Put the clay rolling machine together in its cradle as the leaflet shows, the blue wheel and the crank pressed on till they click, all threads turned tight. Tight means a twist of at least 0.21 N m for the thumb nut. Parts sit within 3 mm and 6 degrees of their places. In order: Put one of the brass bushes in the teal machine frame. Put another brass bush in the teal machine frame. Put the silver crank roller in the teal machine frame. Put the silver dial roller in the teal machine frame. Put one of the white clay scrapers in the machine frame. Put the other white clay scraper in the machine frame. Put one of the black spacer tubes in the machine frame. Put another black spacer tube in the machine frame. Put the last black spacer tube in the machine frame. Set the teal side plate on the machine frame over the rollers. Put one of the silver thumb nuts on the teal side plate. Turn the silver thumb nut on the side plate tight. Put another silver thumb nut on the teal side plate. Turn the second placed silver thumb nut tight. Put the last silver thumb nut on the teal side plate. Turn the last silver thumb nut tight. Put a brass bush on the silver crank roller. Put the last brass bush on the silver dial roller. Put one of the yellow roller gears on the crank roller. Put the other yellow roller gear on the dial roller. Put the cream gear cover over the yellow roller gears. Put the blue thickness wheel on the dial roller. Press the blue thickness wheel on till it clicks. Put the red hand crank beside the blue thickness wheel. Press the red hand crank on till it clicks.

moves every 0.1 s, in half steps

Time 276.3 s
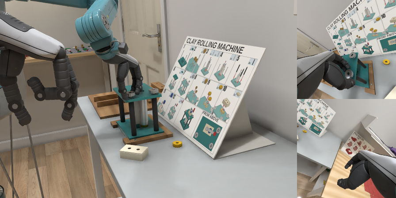C518 R461536347500600500600500506024t515519625i515574625m506543574e375505311 L481564466500600500448500414034t515477624i524428625m507429626e462497513

hold
L500500500500502500500t500495500i500505500m500506500
L500500500500506500500t500495500i500507500m500506500
L500500500500512500500t500501500i500507500m500501500e502488506
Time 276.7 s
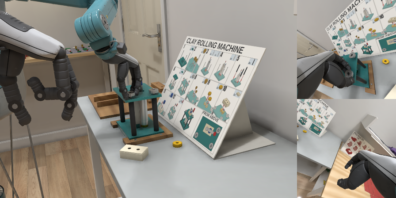C518 R461536347500600500600500506024t515519625i515574625m506543574e375505311 L481564466500600500445500416023t515473625i524435626m507435626e462497514

L500500500500524500500t500499500i499502500m500502499
L500500500500556500500t500492498i499503498m499505498
L500500500498586501500t501485496i499505497m499507497
L500500500498598501500i499506498e485462568
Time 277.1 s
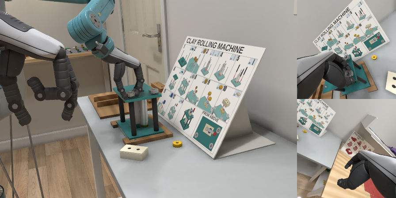C518 R461536347500600500600500506024t515519625i515574625m506543574e375505311 L481564466500600500413500451020t516471624i524436625m506436625e462493521

L501498502500600500500t500485496i499507498m500507497
L501498502500600500500t500484495i499508498m500508497
L501500502500600500500t500482495i499509498m500509497e464466578
L501498502500602500500
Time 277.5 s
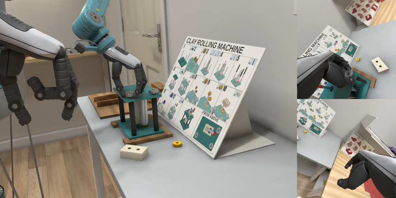C518 R461536347500600500600500506024t515519625i515574625m506543574e375505311 L481564466500600500401500514019t516471624i524436625m506437625e456485537

L501500502500602500500
L501502502499602503500i498509497e471472541
L500500500499594503500
L501498502498558501500
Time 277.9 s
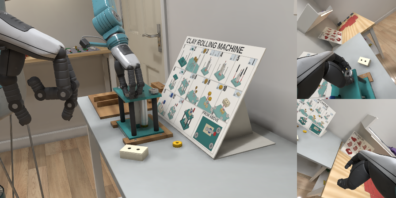C518 R461536347500600500600500506024t515519625i515574625m506543574e375505311 L481564466500600500442500581019t516470624i524436625m506436626e450477545

hold
L500500500500502500500
hold
hold
L500496500t499487496i499507498m500507497
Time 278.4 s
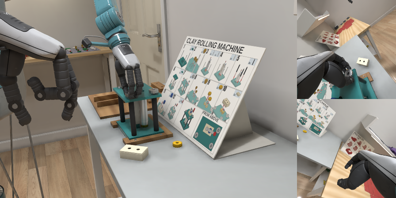C518 R461536347500600500600500506024t515519625i515574625m506543574e375505311 L481564466500600500445500583019t516470624i524436625m506436626e451475545

L500494500500492500500t500496499i500502499m500502499
L498496501501458502500t500501500i500499500m500499500
L498498501501420502500t500501500i500499500m500499500
L500498500499400498500t501502500i500498500m500499500
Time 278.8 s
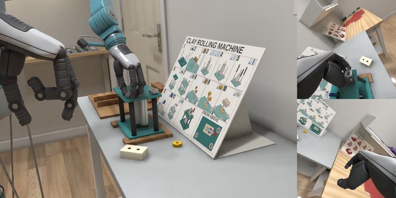C518 R461536347500600500600500506024t515519625i515574625m506543574e375505311 L481564466499600501428499570023t516472624i525434626m506434626e450482546

L502498499499392498500t501502500i499498500m500499500
L502498499499392498500t500506500i499495500m500495499e540538431
L500500500502392499500
L499502498502392499500t499503500e541526407
